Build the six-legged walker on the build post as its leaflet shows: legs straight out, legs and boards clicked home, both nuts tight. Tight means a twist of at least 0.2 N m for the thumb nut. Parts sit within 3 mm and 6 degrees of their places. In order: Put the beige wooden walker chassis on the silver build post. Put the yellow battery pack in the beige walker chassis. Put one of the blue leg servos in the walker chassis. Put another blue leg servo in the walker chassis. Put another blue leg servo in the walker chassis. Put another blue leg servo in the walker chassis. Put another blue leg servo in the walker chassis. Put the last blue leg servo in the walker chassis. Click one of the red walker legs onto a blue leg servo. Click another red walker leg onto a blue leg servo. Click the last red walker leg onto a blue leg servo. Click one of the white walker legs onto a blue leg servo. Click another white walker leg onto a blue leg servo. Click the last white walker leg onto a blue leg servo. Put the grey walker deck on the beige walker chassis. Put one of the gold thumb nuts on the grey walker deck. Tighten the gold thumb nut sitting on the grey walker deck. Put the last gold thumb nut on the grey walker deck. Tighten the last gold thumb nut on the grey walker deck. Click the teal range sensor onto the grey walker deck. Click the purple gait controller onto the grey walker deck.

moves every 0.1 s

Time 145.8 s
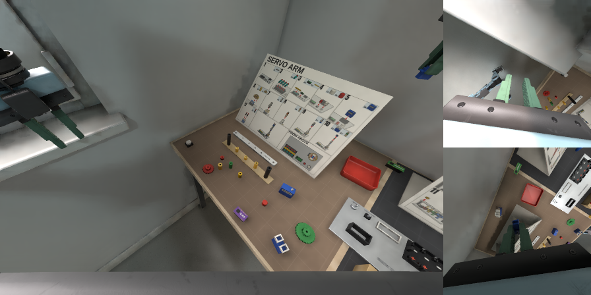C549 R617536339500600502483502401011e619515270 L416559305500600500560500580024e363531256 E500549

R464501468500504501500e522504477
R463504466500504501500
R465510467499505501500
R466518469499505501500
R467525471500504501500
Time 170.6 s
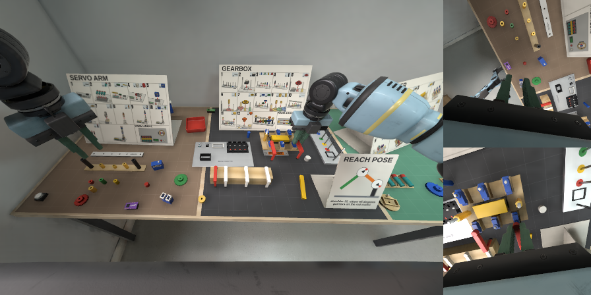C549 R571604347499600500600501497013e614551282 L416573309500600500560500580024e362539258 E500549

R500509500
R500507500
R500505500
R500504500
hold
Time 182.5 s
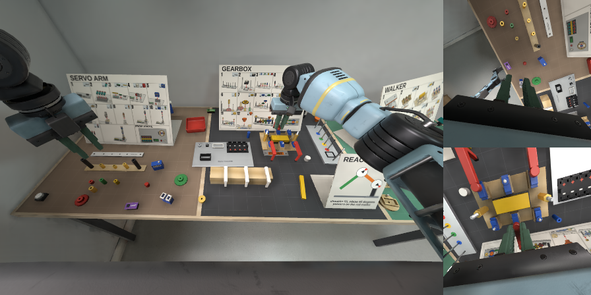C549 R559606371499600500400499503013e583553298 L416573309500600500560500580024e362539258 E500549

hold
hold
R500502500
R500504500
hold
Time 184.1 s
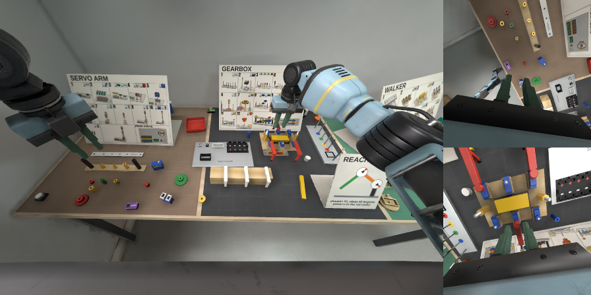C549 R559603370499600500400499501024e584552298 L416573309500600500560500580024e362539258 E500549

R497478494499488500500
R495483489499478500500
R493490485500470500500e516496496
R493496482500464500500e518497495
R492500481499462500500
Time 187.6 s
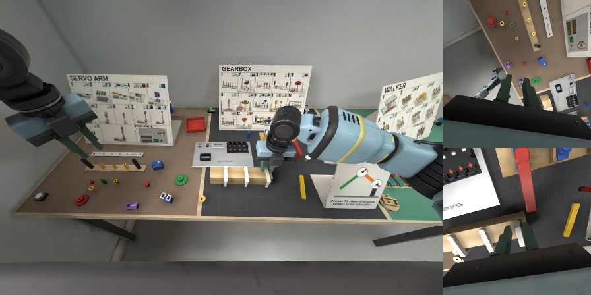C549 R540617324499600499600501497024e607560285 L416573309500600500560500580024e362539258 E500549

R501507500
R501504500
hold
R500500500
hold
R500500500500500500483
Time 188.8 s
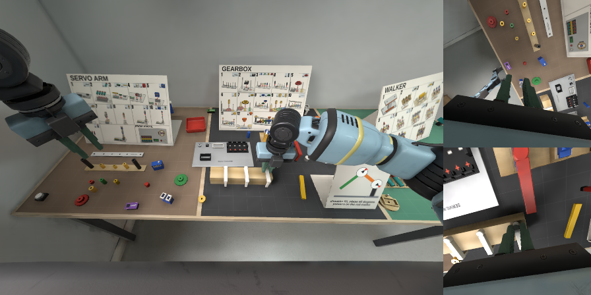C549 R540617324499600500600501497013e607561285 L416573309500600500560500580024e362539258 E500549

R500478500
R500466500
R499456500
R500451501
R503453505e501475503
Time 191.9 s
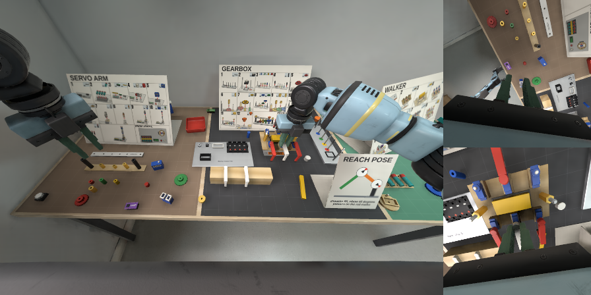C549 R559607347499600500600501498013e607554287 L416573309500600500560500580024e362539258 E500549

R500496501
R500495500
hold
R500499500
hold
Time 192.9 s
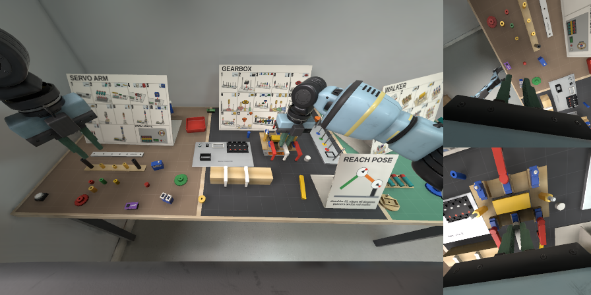C549 R559607347499600500600501498013e607554286 L416573309500600500560500580024e362539258 E500549

hold
R500500500500500500515
R500500500500500500511
hold
hold
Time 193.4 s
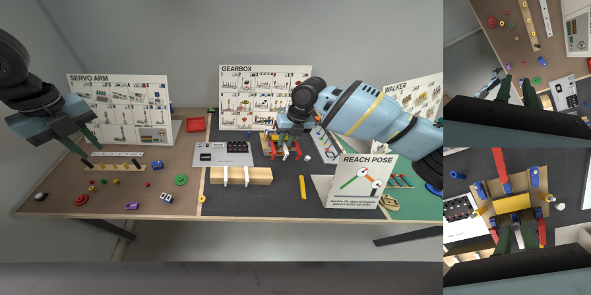C549 R559607347499600500600501498024e607554286 L416573309500600500560500580024e362539258 E500549

R500498500
R500495500
R498488499
R496480498
R490478495
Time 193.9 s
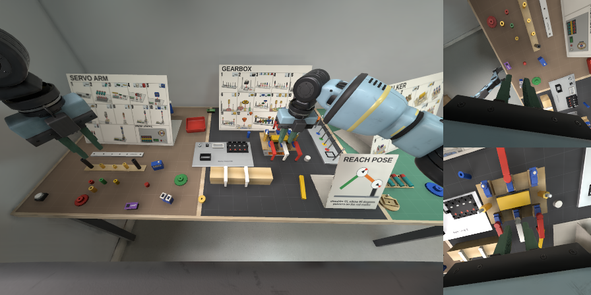C549 R558602346499600500600501498024e607552287 L416573309500600500560500580024e362539258 E500549

R481481489
R471487483
R463494480e488496508
R458499477500499499500
R457500476
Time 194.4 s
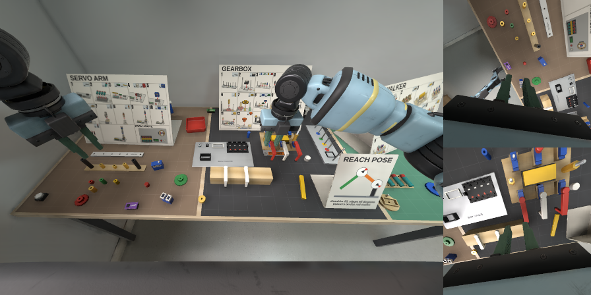C549 R539596335500600500600500499024e602550290 L416573309500600500560500580024e362539258 E500549

R458501476
R460502478
R465508481500499500500
R474518485
R484525491e491511502
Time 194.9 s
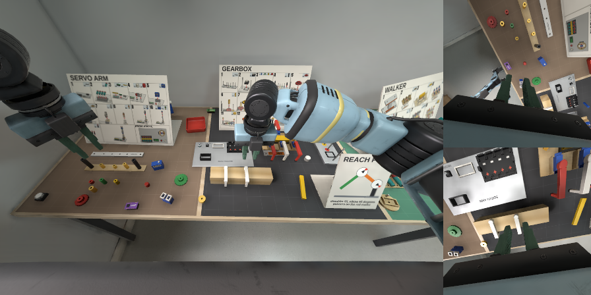C549 R521602325501600500600499500024e592553295 L416573309500600500560500580024e363539258 E500549

R493529496e497512499
R498525499e500511498
R500517500
R500509500
hold
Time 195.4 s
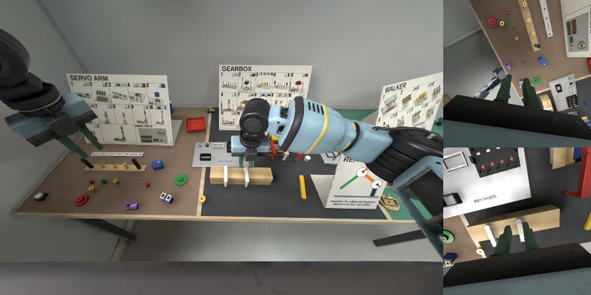C549 R520611324500600500600500500024e590558294 L416573309500600500560500580024e362539258 E500549

hold
hold
R502503500
R503507499500501501500
R503512499500502501500
R503514499500502500500
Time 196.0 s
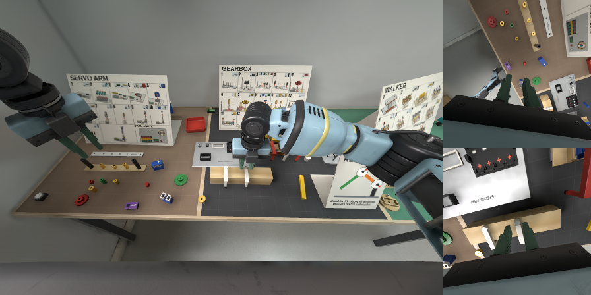C549 R521614324499600500600501498024e592560294 L416573309500600500560500580024e362539258 E500549

R502512499
R500508500
hold
R500501500
hold
hold
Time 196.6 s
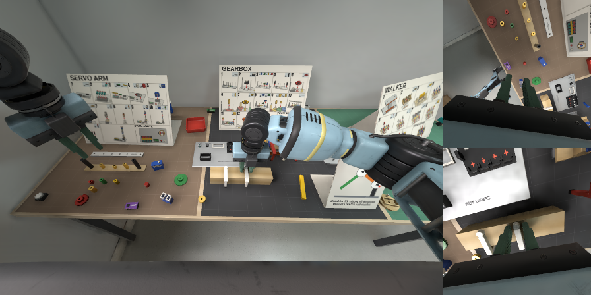C549 R521618324500600500600500497024e592562293 L416573309500600500560500580024e362539258 E500549

R500500500500500500482
hold
hold
hold
R500499500
R500496500
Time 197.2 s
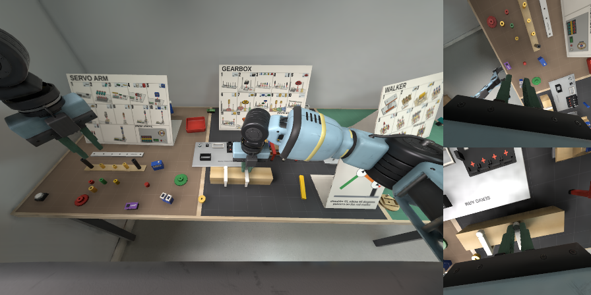C549 R521618324500600500600500497013e592562293 L416573309500600500560500580024e362539258 E500549

R500490500
R500478500
R500466500
R499456500
R500452501500501500500
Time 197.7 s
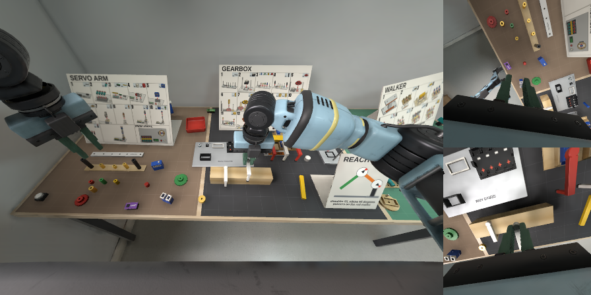C549 R521603324500600500600500497013e592555294 L416573309500600500560500580024e362539258 E500549

R501453502500504500500e498474504
R502460504499509500500e498476503
R505473510499519500500
R508486515500528500500
R511494518500534500500
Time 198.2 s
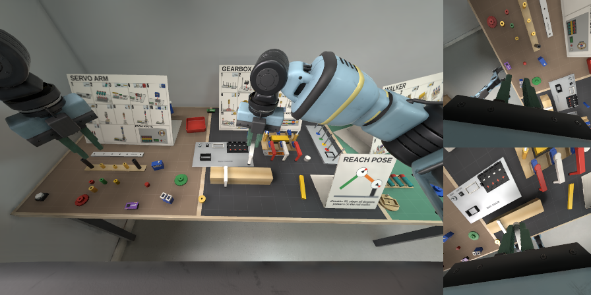C549 R523585328500600500595500470013e592546296 L416574309500600500560500580024e362539258 E500549

R512498519500538500500
R512500520500539500500
R511501520501538500500e500497500
R511501520501538499500e498497501
R512500520500539499500e498498501
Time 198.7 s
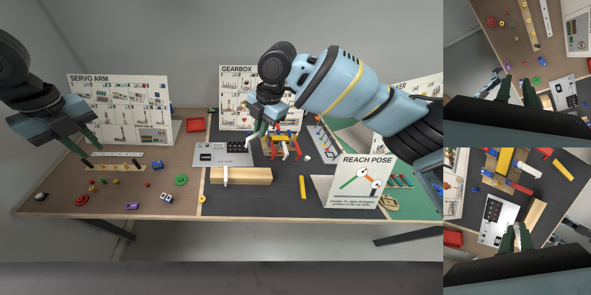C549 R530585339500600500550500414013e591545296 L416574309500600500560500580024e362539258 E500549

R511500519500539500500e496499502
R511500519501539500500e497498501
R511500520501538500500
R511501520500538500500
R511500519500539500500
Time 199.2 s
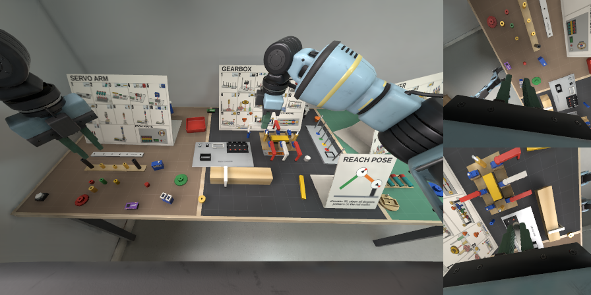C549 R536585350500600499478499402013e589545297 L416574309500600500560500580024e362539258 E500549

R512500519501539500500
R512500520501539500500
R511500520500538500500e491496502
R511500520500538500500e490493503
R511500520501539500500
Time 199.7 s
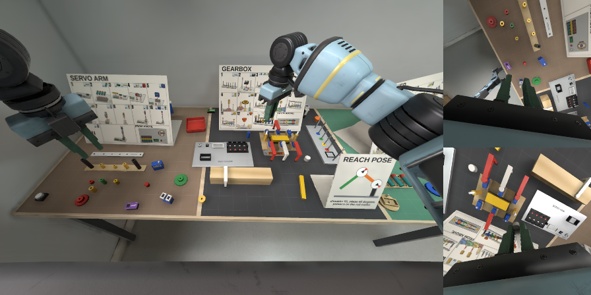C549 R541585360499600499422499437013e584543298 L416573309500600500560500580024e362540258 E500549

R511501519501538500500
R511503518501536500500
R509513514501529500500
R506524510501520500500
R503531506500511500500
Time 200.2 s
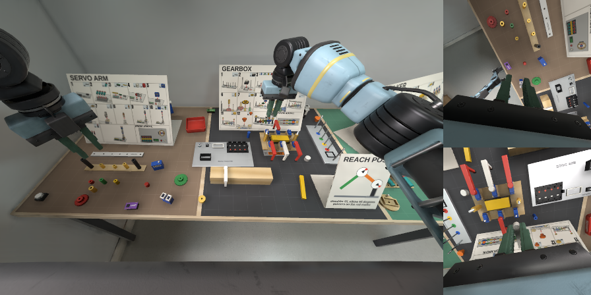C549 R547591370499600500400499500013e578545300 L416573309500600500560500580024e362539258 E500549

R501533502
R500526500
R500515500
R500505500
R500502500
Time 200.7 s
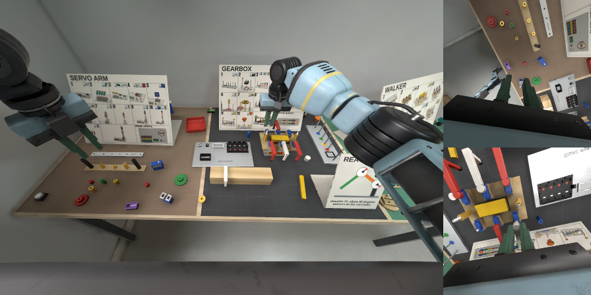C549 R547602370499600500400499503013e577551299 L416573309500600500560500580024e362539258 E500549

hold
hold
R499502500
R499505501500499500500
R500508501
R500509501500499500500
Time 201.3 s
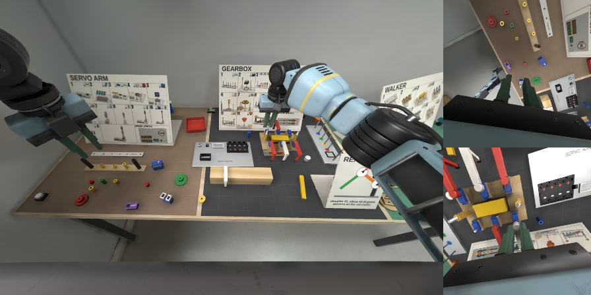C549 R547604371499600500400499502013e576552299 L416573309500600500560500580024e362539258 E500549

R500509500
R500508500
R500506500
R499504500
hold
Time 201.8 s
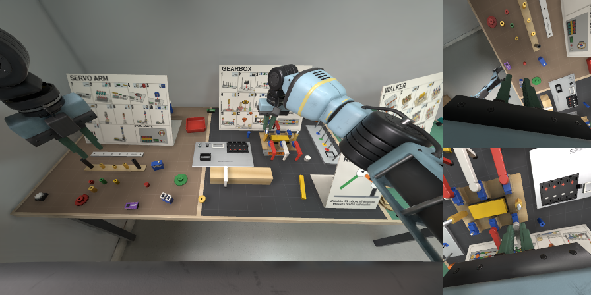C549 R547607371499600500400499501013e576553299 L416573309500600500560500580024e362539258 E500549

hold
R500500499
R500496499
R500496499
hold
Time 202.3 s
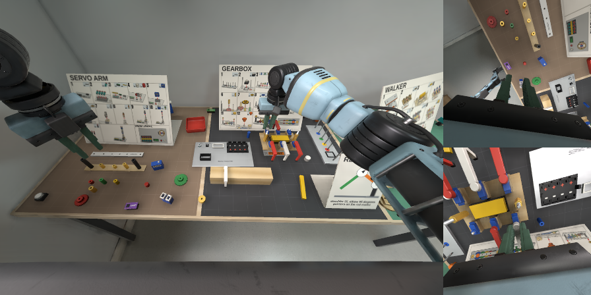C549 R547606371499600500400499501013e576553299 L416573309500600500560500580024e362539258 E500549

R500499500
hold
hold
R500502500
R500504499
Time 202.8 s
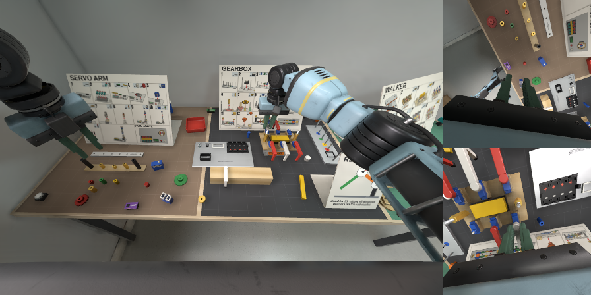C549 R547606371499600500400499501013e576553299 L416573309500600500560500580024e362539258 E500549

hold
hold
hold
R500500500499500500515
R500500500499500500511
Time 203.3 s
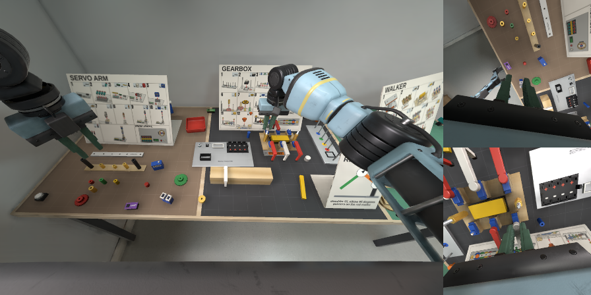C549 R547607371499600500400499501020e576553299 L416573309500600500560500580024e362539258 E500549

hold
hold
R500498500
R500493500e502493500
R499486499500498500500
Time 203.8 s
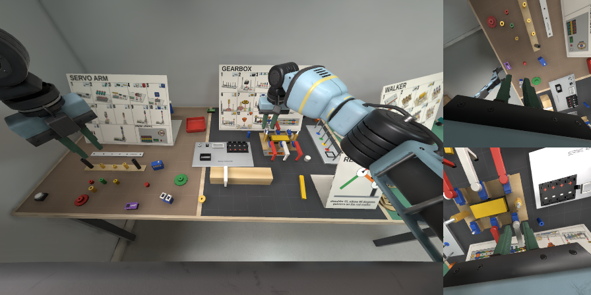C549 R547605371499600500400499501024e576552299 L416573309500600500560500580024e362539258 E500549

R497479498500495500500
R493479494500488500500
R489485489500478500500
R484492484500469500500
R481499481500464500500
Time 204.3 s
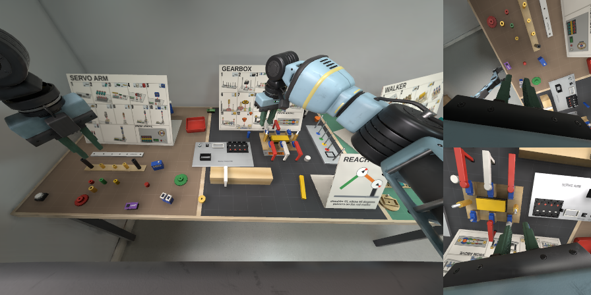C549 R541597365499600500407499462024e580549299 L416573309500600500560500580024e362539258 E500549

R480503481500462500500e507502498
R480504481499461500500e505501498
R480504480499461500500e504502499
R480504480500461500500
R480503480500461500500
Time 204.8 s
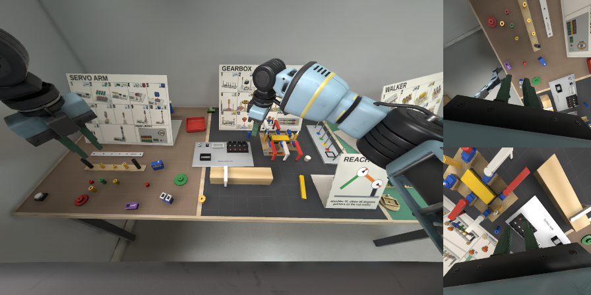C549 R530599354499600500458500409024e583550298 L416573309500600500560500580024e362539258 E500549

R480504480499461500500
R479504480499460500500
R479504480500460500500
R480504480500461500500e496499501
R480503481500461500500e494498502
